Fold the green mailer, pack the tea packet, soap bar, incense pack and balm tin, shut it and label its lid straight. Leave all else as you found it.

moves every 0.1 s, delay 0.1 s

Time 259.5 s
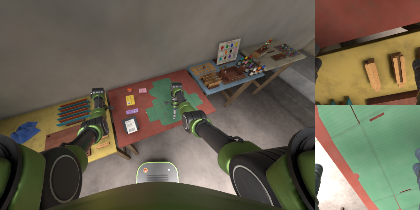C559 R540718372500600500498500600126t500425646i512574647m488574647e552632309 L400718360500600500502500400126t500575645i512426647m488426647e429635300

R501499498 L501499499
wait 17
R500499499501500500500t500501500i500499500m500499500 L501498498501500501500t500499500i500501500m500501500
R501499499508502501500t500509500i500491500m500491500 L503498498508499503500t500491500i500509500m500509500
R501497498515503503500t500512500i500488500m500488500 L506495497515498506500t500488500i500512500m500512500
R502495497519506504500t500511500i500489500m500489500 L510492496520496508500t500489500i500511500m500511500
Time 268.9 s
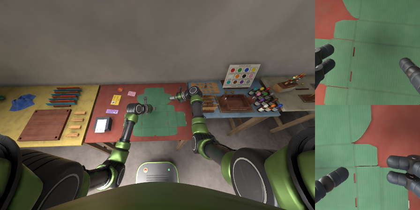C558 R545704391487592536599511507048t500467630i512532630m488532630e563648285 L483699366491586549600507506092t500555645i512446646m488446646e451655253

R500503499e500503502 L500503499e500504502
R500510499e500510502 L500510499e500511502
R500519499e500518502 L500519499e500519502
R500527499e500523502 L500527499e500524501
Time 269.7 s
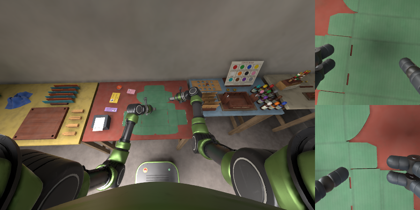C558 R545705391487592536599511507048t500467630i512532630m488532630e563648285 L483701366491586550600507506092t500555645i512446646m488446646e452655253

R499524499e500525502 L499524499e500526501
R499524499e500525502 L500525499e500526501
R500523499e500525501 L500523499e500526502
R500518499e500525501 L500518499e500525502
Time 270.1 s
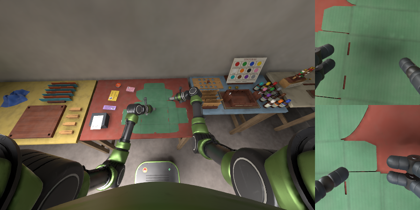C558 R545705391487592536599511507048t500467630i512532630m488532630e563647286 L483700366491586550600507506092t500555645i512446646m488446646e452654253

R500510499e500517501 L500510499e500517502
hold
hold
hold
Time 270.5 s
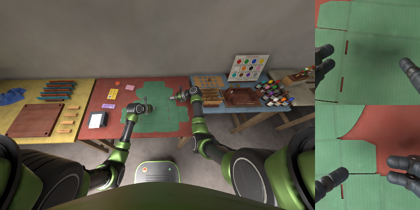C558 R545703391487592537599511507048t500467630i512532630m488532630e563648285 L483699366491586549600507506092t500555645i512446646m488446646e452655253

R498506500 L496512501
R497512501 L493524502
R495516501 L491534503500499500500
R495517501 L491535503
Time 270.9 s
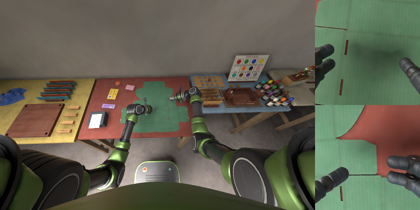C558 R544706391487592536599511507048t500467630i512532630m488532630e563648286 L482704367491586549600507506092t500555645i512446646m488446646e452655253

R495516501 L493531502
R495516501 L496526500
R495516502 L499520499
R496516502501500500500 L500515499
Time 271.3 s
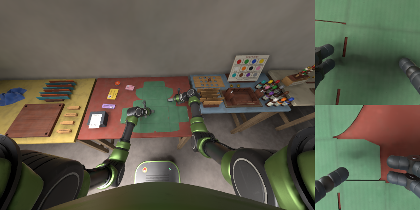C558 R542713392487592536599511507048t500467630i512532630m488532630e563647288 L480714368491586550600506507092t500555645i512446646m488446646e452655254

R497512501 L499513498
L499513498
Lt500502501
Lm500501501
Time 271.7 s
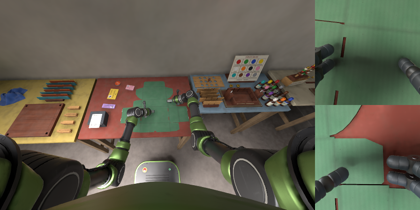C558 R542716393487592537599511507048t500467630i512532630m488532630e562646290 L480714369492586551600505507092t500554645i512446646m488445646e451655256

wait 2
Lt500503500m500502501
R500500501
R500501502 Lt500504500
Lm500502501
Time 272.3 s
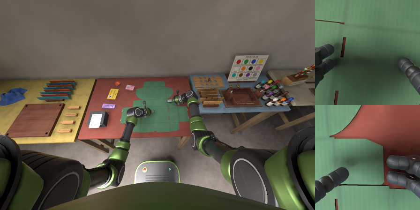C558 R542716393487592537599511507048t500467630i512532630m488532630e562646290 L480714369492586551600505507092t500554645i512446646m488445646e452655256

Lm500502502
hold
Lt500504500
hold
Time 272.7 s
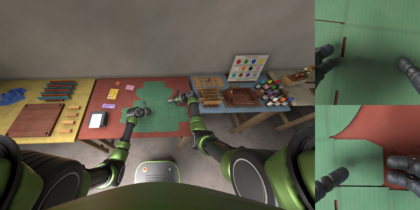C558 R542716394487592537599511507048t500467630i512532630m488532630e562646291 L480714369492586551600506507092t500554645i512446646m488445647e452655256

Lt500505500
R500502501 L499513498m500502501
R500506500 L499512498
R497508500
R491506500 Lm500502501
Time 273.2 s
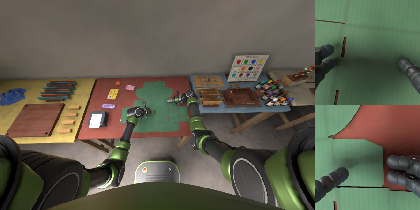C558 R542717393487592537599511507048t500467630i512532630m488532630e562646291 L480714369492586551600506507092t500554645i512446646m488446647e452655256

R489503500500500501500 Lt500506500
R492501500500499503500m500500501
R496500499499498507500
R499499499499496511500 Lt500506500
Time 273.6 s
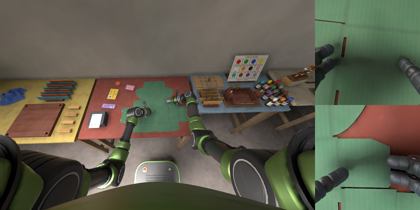C558 R539717394485592537599512508049t500467630i512532630m488535630e562646291 L480714369492586551600506507092t500555646i512446646m488446647e452655256

R500496499499494515500m500495501
R500493498500493518500
R500490498500493519500m500494500
R500486499500493518500m500492500
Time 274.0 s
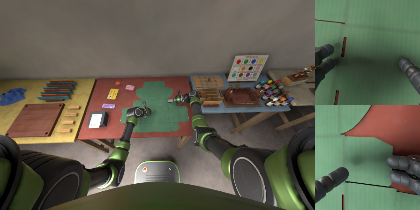C558 R539715393465587535594531515050t500467630i512532630m488537632e566643296 L480714369492586551600506507092t500555646i512446646m488446647e451655256

R498482499500493517500m500491499 Lt500507500
R495479499500494515500m500489498
R491477499500495511500m500488498
R485477500m500487497 Lm500502500
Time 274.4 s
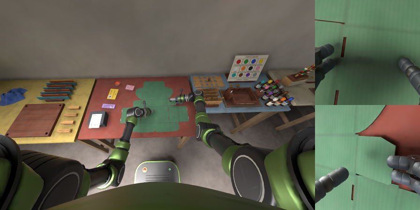C558 R539709392450581532587545521050t500467630i512532630m488537632e568641299 L480714369492586551600505507092t500555646i512446646m488445647e451655255

R479479499499499502500m500486497
R472481499500501499500m500487498 Lt500508499
R468487499500502497500m500491499
R463495499500503495500m500496500 Lm500502501
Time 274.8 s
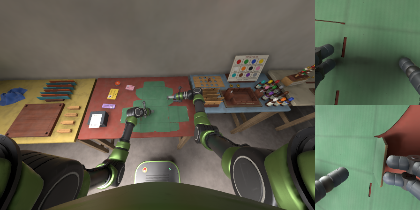C558 R532702392449580531586547521045t500467630i512532630m488526629e567642297 L480714369492586551600505507093t500556646i512446646m488446646e452655255

R460503500500503493500t500501500i500499501m500499501
R458510500500504490500t500504499i500497500 Lt500506499m500501501
R460515501501505488500t500509497i500494499m500497500
R464520501501506487500t500505498i500497499m500499500
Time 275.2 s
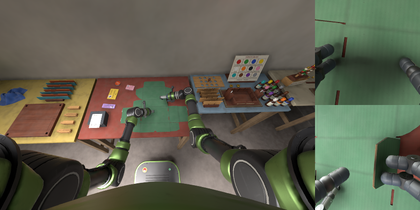C558 R519703392458585533591538518041t500469629i512530631m488524630e561645293 L480714369492586551600505507093t500556646i512446646m488447646e452655255

R471524501501505487500t500503499i500497499m500498500 Lt500506499m500500501
R479526501501505488500t500501500i500498500m500498500
R487523501500504490500t500502500i500497500m500497500
R492517501500503493500t500503500i500497500
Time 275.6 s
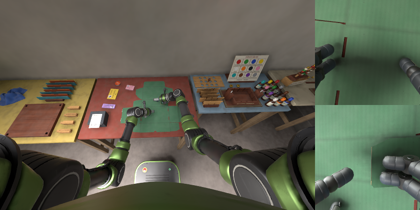C558 R510711392473590536596524512033t500474627i512527630m488522630e555645292 L480714369492586551600506507093t500556645i512446646m488446646e452655255

R496510501t500503500i500497500m500498500 Lt500505499
R498506500t500504499i500497499m500498499
Rt500499502i500499501m500504501 Lm500500501
Ri500500501m500505502
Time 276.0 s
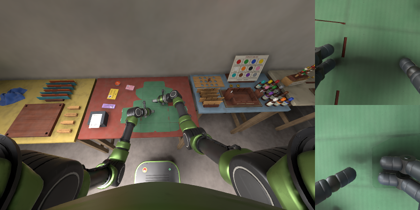C558 R509715392478591536598519510027t500478627i512523629m488520629e553645293 L480714369491586550600506507093t500556645i512446646m488446646e452655255

R499490500500501499500t500489502i500509501m500514502
R496471500500501497500t500491501m500515502 Lt500505500m500500501
R501456500500501497500m500514500
R513450500i500503500m500509500
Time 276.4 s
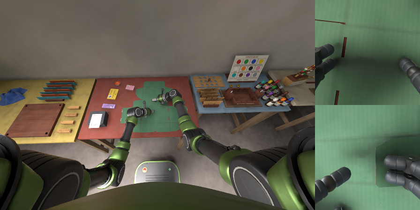C558 R508709392480591536598517510045t500469629i512530630m488533631e552645291 L480714369491586550600506507093t500556645i512446646m488446646e452655255

R525460490500501498500m500501500
R530480470500501497500m500495500
R530498451500502496500 Lt500505500m500499501
R530507441500502496500
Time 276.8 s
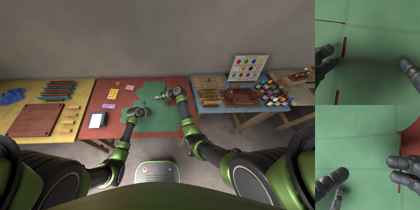C558 R517698384484592537599514508048t500468630i512532630m488534631e556650280 L480714369491586550600506507093t500555645i512446646m488446647e452655255

R531509439
R532511440m500499500 Lt500505500
R534515443
R536521446
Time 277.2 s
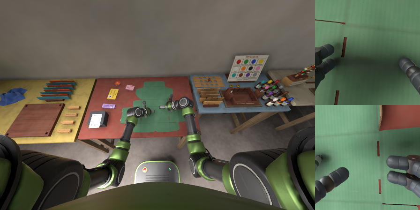C558 R527700366486592537599512507047t500468630i512532630m488532631e559654264 L480714369491586551600506507092t500555645i512446646m488446647e452655256

R538527449
R540531452 Lt500505500
R533531462
R520529478
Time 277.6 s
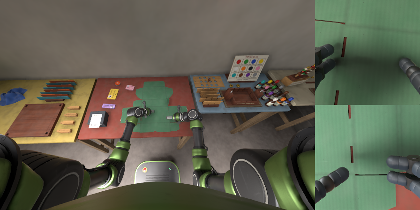C558 R540709349486592537599512507047t500468630i512532630m488532631e560655245 L480714369491586551600506507092t500555645i512446646m488446647e452655256

R508523491
hold
hold
Lt500506500
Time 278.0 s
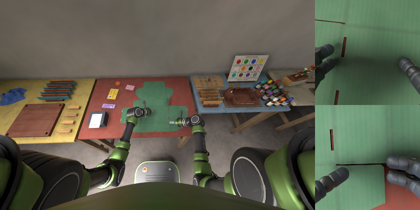C558 R543716345486592537599512507047t500468630i512532630m488532631e559655241 L480714369491586551600506507092t500555646i512446646m488446647e452655256

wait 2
R500503500
R500506498500501500500
R494506497 Lm500499500
R489504498
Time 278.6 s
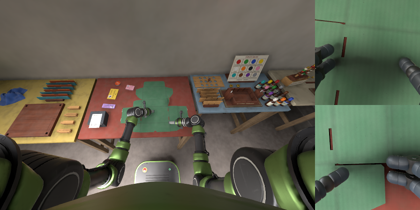C558 R543717344487592537599512507047t500468630i512532630m488532631e559655240 L480714369492586551600506507092t500555646i512446646m488446647e452655256

R489502499500500501500
R494501500500499504500
R498500500499497509500m500496500
R500498499499495513500 Lt500506499
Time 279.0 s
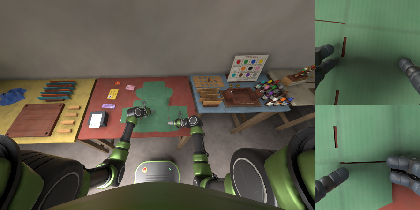C558 R541717344486592538599512507049t500468630i512532630m488536630e560655240 L480714369492586551600505507092t500555646i512446646m488446647e452655256

R500495499499493517500m500493500
R500492499500493519500
R500487499500493519500m500491500
R499483499500493518500m500490499
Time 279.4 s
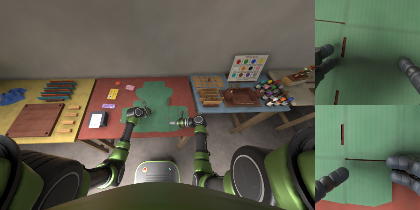C558 R541715343468588535595529513050t500468630i512532630m488537631e559655243 L480714369492586551600505507092t500555646i512446646m488446646e451655256

R497480500500494516500m500488498 Lm500499501
R493479500500495513500m500487498
R488478500500496509500m500485497 Lt500507499
R482478500m500485497
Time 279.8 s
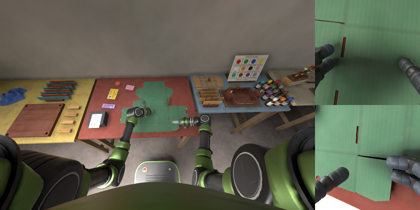C558 R540709343451581532587545520050t500468630i512532630m488537631e559656247 L480714369492586551600505507092t500555646i512446646m488445647e451655256

R476481500499500501500m500486498 Lm500501500
R471484500499501498500m500490499
R466491500500502495500m500496500
R462499501500503493500m500497501
